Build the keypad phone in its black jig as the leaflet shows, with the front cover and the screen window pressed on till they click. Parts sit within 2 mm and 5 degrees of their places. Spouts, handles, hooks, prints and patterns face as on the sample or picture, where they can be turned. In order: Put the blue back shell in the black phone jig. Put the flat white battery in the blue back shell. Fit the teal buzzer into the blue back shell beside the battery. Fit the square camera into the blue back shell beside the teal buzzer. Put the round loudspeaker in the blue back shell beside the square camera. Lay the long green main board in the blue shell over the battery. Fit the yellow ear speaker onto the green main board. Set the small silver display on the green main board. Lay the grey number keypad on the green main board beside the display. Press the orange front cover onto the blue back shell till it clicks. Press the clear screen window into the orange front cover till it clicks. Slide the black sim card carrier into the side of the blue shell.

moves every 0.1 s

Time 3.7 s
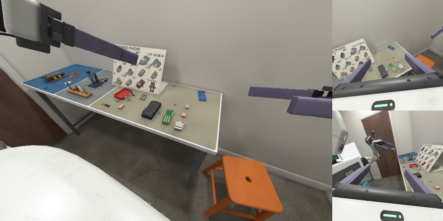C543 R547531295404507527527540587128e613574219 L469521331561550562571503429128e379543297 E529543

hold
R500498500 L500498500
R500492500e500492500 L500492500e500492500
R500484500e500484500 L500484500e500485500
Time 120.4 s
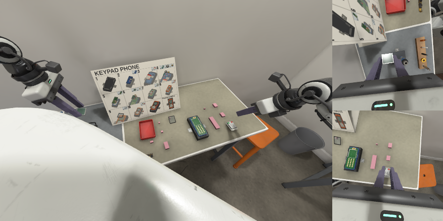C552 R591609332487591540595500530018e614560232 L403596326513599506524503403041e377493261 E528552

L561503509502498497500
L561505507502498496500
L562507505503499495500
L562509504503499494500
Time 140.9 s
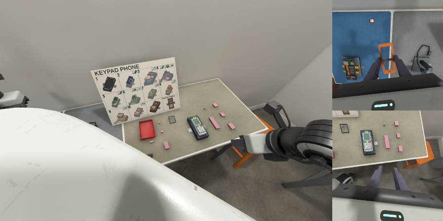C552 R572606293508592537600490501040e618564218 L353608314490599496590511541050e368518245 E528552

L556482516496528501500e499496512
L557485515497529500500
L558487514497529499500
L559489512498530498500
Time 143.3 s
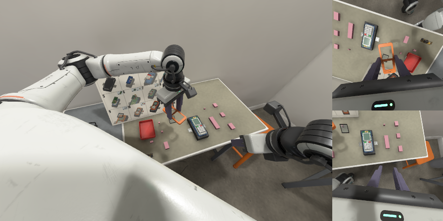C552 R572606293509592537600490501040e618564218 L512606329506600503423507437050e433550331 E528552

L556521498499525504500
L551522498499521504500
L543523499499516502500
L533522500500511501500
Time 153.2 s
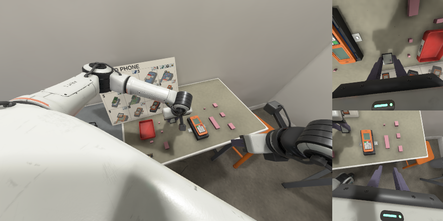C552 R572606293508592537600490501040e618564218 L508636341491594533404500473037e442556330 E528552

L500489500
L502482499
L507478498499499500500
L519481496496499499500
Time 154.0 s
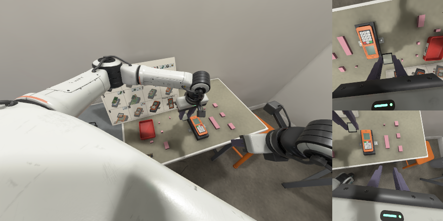C552 R572606293508592537600490501040e618564218 L527623336496599514404500471037e454552331 E528552

L538490492488500496500
L528497494492500497500
L519505496496499498500
L510510498498500499500
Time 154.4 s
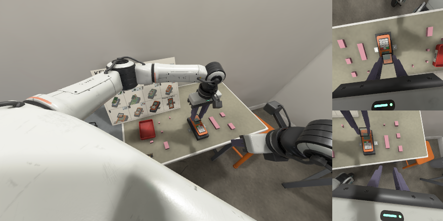C552 R572606293508592537600490501040e618564218 L539621334500600501405500470037e465552328 E528552

L503511499
L501508500
hold
hold
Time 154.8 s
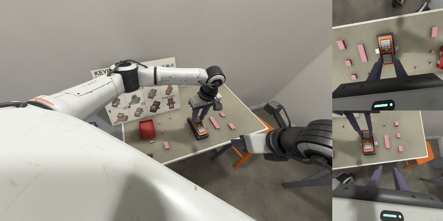C552 R572606293508592537600490501040e618564218 L541625333500600500405500470037e466554328 E528552

hold
hold
L499502500
L499505500
L499507500
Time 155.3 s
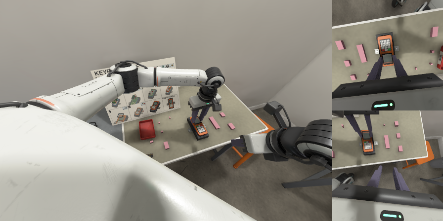C552 R572606293508592537600490501040e618564218 L540626333500600500405500470037e466554328 E528552

L500506500
L500504500
L500502500
L500501500
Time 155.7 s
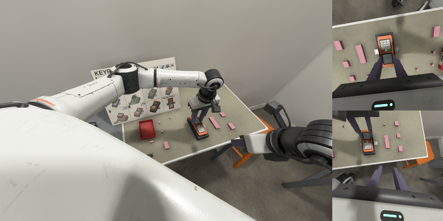C552 R572606293508592537600490501040e618564218 L540628333500600500404500470037e466555327 E528552

L500501500499500500500
hold
hold
hold
L500500499500500500510
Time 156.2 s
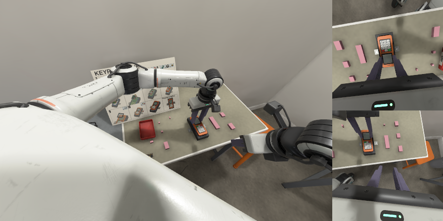C552 R572606293508592537600490501040e618564218 L540628333500600499404500470037e466555327 E528552

L500500499500500500505
hold
hold
hold
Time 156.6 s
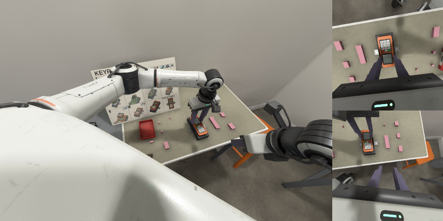C552 R572606293508592537600490501040e618564218 L540628333500600499404500470042e466555327 E528552

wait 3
L500497500
L500495500500500500480
L500496500
hold
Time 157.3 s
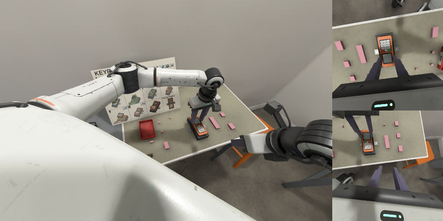C552 R572606293508592537600490501040e618564218 L540627333500600499404500470042e465555328 E528552

hold
hold
hold
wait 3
L500502500
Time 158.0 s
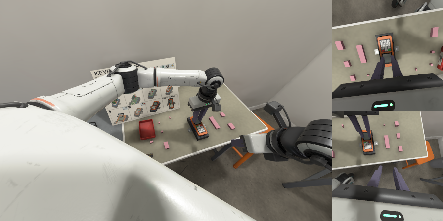C552 R572606293508592537600490501040e618564218 L540626333500600499404500470022e465555327 E528552

L500503500
L500504500
L500503500
L500502500
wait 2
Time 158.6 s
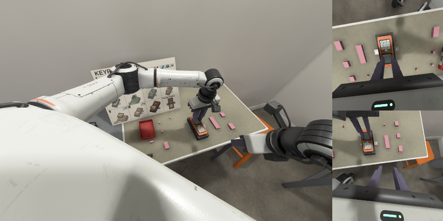C552 R572606293508592537600490501040e618564218 L541628333500600499404500470022e466555327 E528552

L500504500
L500506499
L500508499
L499510499
L499513499
L499514499
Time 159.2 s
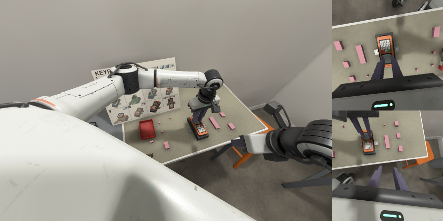C552 R572606293508592537600490501040e618564218 L541628333501600500404501470022e466555328 E528552

L499515499
L499517499
hold
L499516499
L499513499
L500509499
L500505499
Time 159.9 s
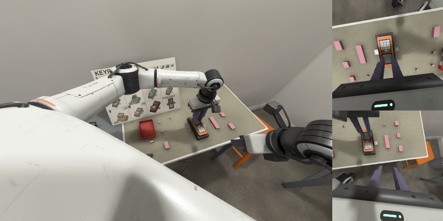C552 R572606293508592537600490501040e618564218 L541628333500600500405500470022e466555328 E528552

L500502500
L500501500
hold
hold
L500496500
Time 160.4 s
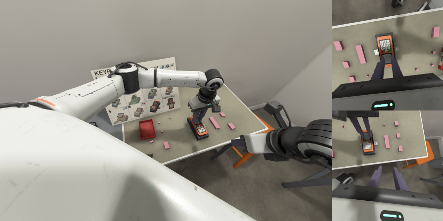C552 R572605293508592537600490501040e618564218 L540628333500600499404500470022e466555327 E528552

L499490500
L496483500
L489480499500499500516
L477481498500495499500
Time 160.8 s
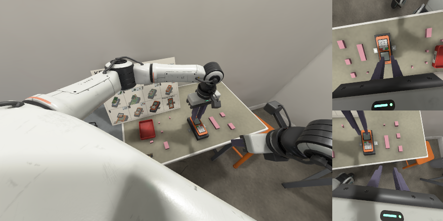C552 R572606293508592537600491501040e618564218 L537620332501600500405501469022e463552329 E528552

L466483497501491497500e460500508
L455486497501485496500
L447489496500480496500
L442492497499477496500
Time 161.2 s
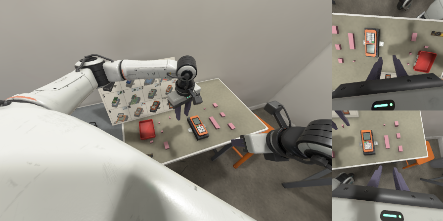C552 R572605293508592537600491501040e618564217 L516614331507600502416507446038e440552331 E528552

L441494497499476497500
L440496498499476498500
L440497498498475498500
L439498498498475499500
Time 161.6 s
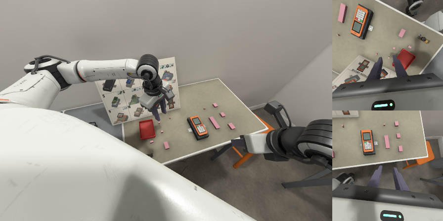C552 R572605293508592537600491501040e618564217 L489612330511599504443510419038e410549325 E528552

L438498499498475501500
L439498500497475502500
L439499500496474503500
L438500500497474505500
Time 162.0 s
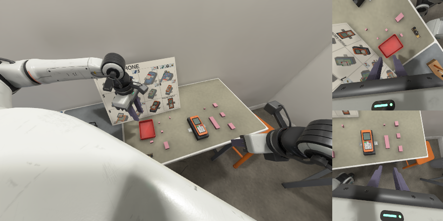C552 R572605293508592537600491501040e618564217 L462611330506600504479505402038e387541309 E528552

L437500501498474506500
L438500501499474506500
L437500501500474506500
L437501502502475507500
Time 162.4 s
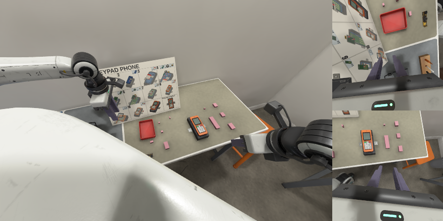C552 R572606293508592537600491501040e618564217 L437611331498600504514504401038e374530292 E528552

L437501502503474507500
L438501503504474507500e488483465
L438502503505474507500
L438502504506474505500
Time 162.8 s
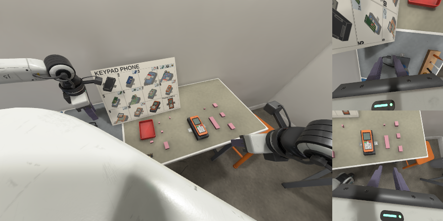C552 R572606293508592537600490501040e618564218 L409612332486599506551513415038e369522276 E528552

L438503504506475504500
L439503504507475503500
L439503504508475501500e498493475
L439503505510476500500e498497476
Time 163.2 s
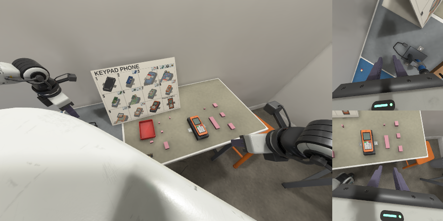C552 R572606293508592537600491501040e618564217 L378614334479597510582523447038e368516264 E528552

L440504506511476499500e499498480
L440505506511476497500e499500483
L440505506512477495500e499504485
L441506507514477493500e498509486
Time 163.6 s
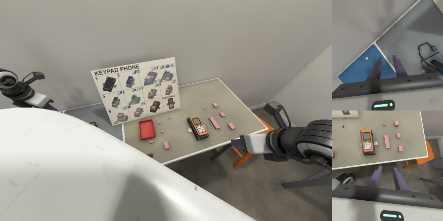C552 R572606293508592537600491501040e618564217 L351616336480596520596523485038e367517257 E528552

L442507508515477492500e497516490
L443509509515479491500e497520494
L445512509514480491500e497527499
L452513510512484492500
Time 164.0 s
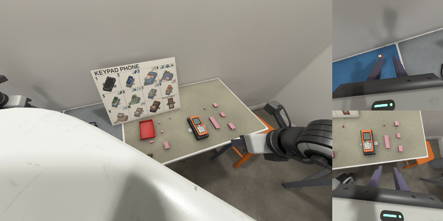C552 R572606293508592537600491501040e618564218 L326620340485593535598508521038e366526254 E528552

L461515510509488493500
L472516507506493496500
L481516506503497498500
L490515505
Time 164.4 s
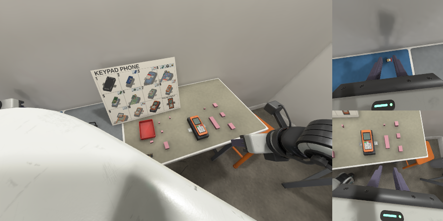C552 R572605293508592537600490501040e618564218 L314627343488591540595499530038e366537260 E528552

L496512503
L499506501
hold
hold
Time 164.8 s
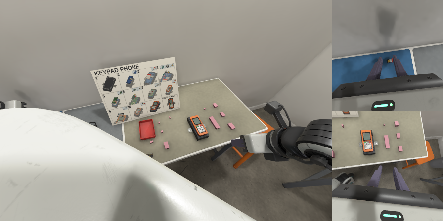C552 R572605293508592537600490501040e618564218 L313630343487591540595500530038e366540263 E528552

L500500500
hold
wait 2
L501505501
L503510502
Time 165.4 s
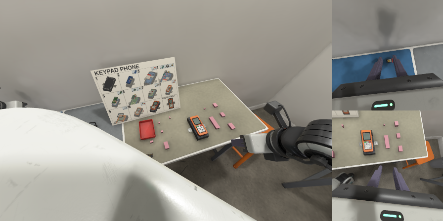C552 R572605293508592537600490501040e618564218 L314631344487591540595500530038e366540263 E528552

L503512503
L502513502
L502511501
L500507500
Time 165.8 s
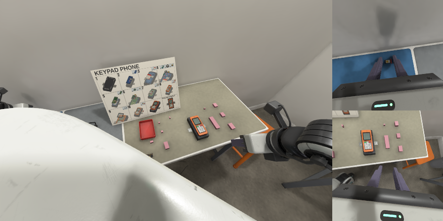C552 R572605293508592537600490501040e618564218 L315636344487591540595500530038e367542265 E528552

L500504500
hold
hold
L500501500500500500486
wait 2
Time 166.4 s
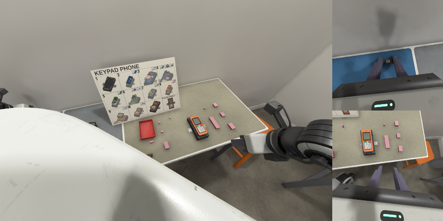C552 R572606293508592537600490501040e618564218 L314637344487591541595500530035e367543265 E528552

hold
hold
hold
L500496501500500500497
L501490500
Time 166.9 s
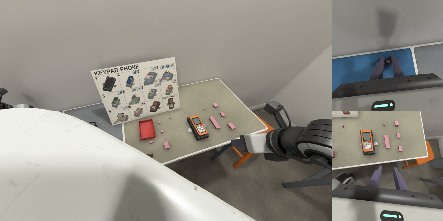C552 R572605293508592537600490501040e618564218 L315636344487591541595500530026e367542265 E528552

L505484499
L510480497e498486484
L521480496499500501500
L533482494498500502500
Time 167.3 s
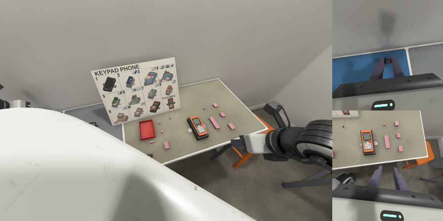C552 R572606293508592537600490501040e618564218 L320629343486591540595501530026e366536259 E528552

L546485493496499503500e501463487
L554487493495499503500e503464494
L558491493495499503500e504470498
L559494491495499502500
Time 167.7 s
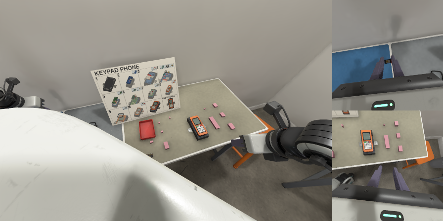C552 R572606293508592537600490501040e618564218 L339623340481592534595508531026e367519255 E528552

L560495492494499501500
L560497492494499500500
L561498492494499499500e500501510
L561499493495499499500e499507513
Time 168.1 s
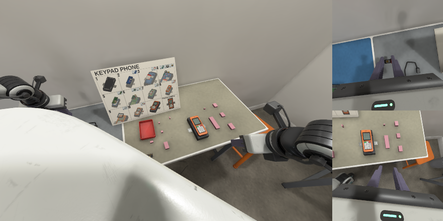C552 R572606293508592537600490501040e618564218 L369620336479594525594513531026e368516258 E528552

L561499493495499498500
L561500493495500496500
L561500493496500495500
L562501493497500494500
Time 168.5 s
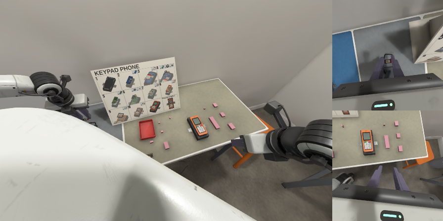C552 R572606293508592537600490501040e618564218 L396620333483597519594511531026e368519267 E528552

L562501493497500492500
L562501494496500491500
L562501494496501492500
L563502494497501492500
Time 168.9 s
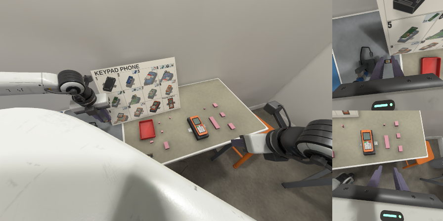C552 R572606293508592537600490501040e618564218 L424620330494599514595502530026e370526281 E528552

L562502494498500492500
L561502494499500494500
L561503494502500495500
L561503494504500497500e533525546
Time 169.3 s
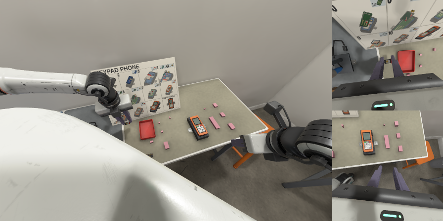C552 R572606293508592537600490501040e618564218 L452621327503599514595493530026e379536300 E528552

L560503495505500498500
L560504495506500500500
L559506494507500502500
L559506495509500504500
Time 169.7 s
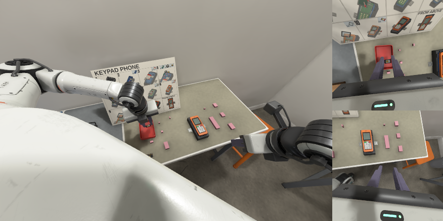C552 R572606293509592537600490501040e618564218 L478623325502597523595491529026e403549320 E528552

L557507494510499506500e584525530
L555508494509499507500
L549510495508499507500
L540512495507499507500e565509501
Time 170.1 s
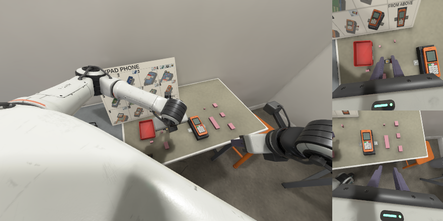C552 R572606293508592537600490501040e618564218 L502627323491593536595497531026e439560329 E528552

L530514496505500504500e548500499
L521516498503501502500e529501497
L511515499
L504513499
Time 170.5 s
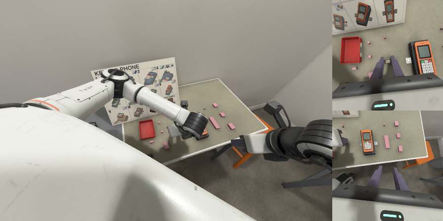C552 R572606293508592537600490501040e618564218 L512634322486590541595501531026e455561328 E528552

L501510499
L501506500
L500504500
L500504500
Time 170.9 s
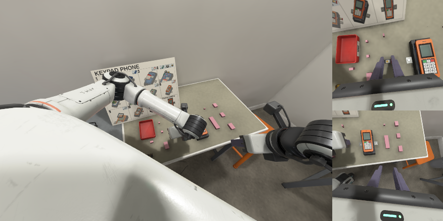C552 R572606293508592537600490501040e618564217 L512637322487590541595500530026e455562327 E528552

hold
L500502500
hold
hold
L500502500500500500512
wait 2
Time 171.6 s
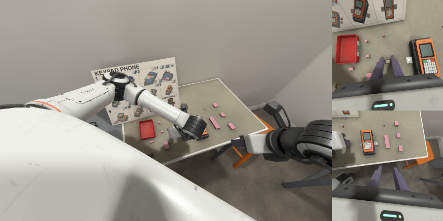C552 R572606293508592537600490501040e618564218 L512637322487590541595500530026e455563327 E528552

hold
hold
hold
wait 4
L501497501
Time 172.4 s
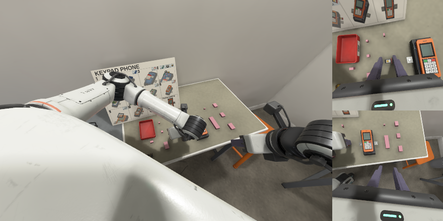C552 R572606293508592537600490501040e618564218 L512637322487590541595500530038e455563327 E528552

L502491501500500500492
L502484500499501500500
L505479499498505500500
L506481500496514501500
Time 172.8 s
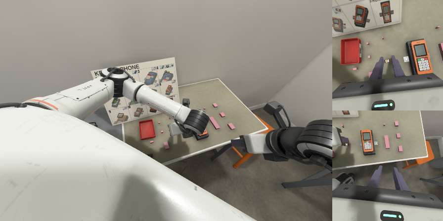C552 R572606293508592537600490501040e618564218 L514629321489591539597501524030e455560328 E528552

L507485500494523502500
L505490499493527501500
L503494499493529501500
L502497500494530501500
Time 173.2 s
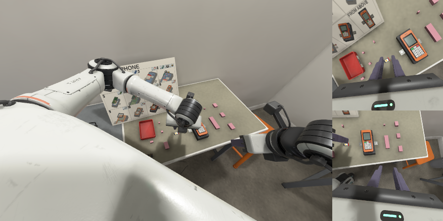C552 R572606293508592537600490501040e618564217 L516625321502595532598504482030e448553331 E528552

L502499500495530500500e476487504
L501500500497530499500
L500500500498529498500
L500501500499529497500
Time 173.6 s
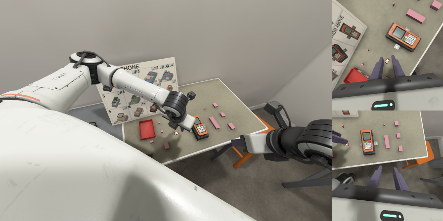C552 R572606293508592537600490501040e618564218 L516625321517596523580500440030e437548332 E528552

L501502500500530497500
L501503500501530497500e477491498
L502504500502529496500
L504505500503527496500
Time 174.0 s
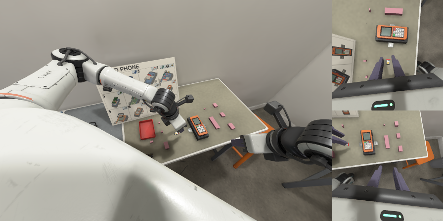C552 R572606293508592537600490501040e618564218 L517627321531594515546499411030e426545331 E528552

L505507499503522496500
L504510500502513498500
L502510500
L501506499500501500500
